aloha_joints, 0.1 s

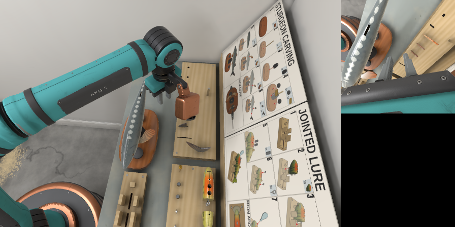R joints 21 11 80 0 91 85, 716 -258 1024, -4 1 -100, 96 -28 -4, 27. Base. Camera 390 -524 1645, 40 30 -87, 56 -83 -3
[0.373, 0.197, 1.389, -0.005, 1.590, 1.484, 0.24, 0.000, 0.000, 0.000]

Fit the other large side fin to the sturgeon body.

[0.362, 0.311, 1.297, -0.010, 1.530, 0.981, 0.24, 0.000, 0.000, 0.000]
